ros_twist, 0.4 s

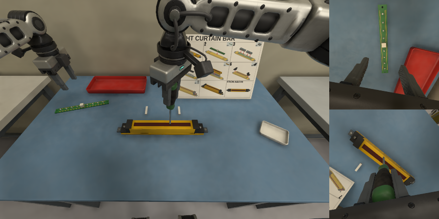R 389 -33 215, 0 0 -100, -77 64 0, 29. L 571 379 152, 0 0 -100, 100 -5 0, 63. Base. Head -2 49. Camera 118 -3 472, 66 -3 -75, -4 -100 0

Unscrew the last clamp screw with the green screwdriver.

right_twist: {linear: {x: -0.020, y: -0.114, z: -0.002}, angular: {x: 0.01, y: 0.00, z: -1.96}}
right_gripper: {position: 0.019}
left_twist: {linear: {x: 0.000, y: 0.000, z: 0.000}, angular: {x: 0.00, y: 0.00, z: 0.00}}
left_gripper: {position: 0.063}
cmd_vel: {linear: {x: 0.000, y: 0.000}, angular: {z: 0.000}}
head: {pan: 0.00, tilt: 0.00}
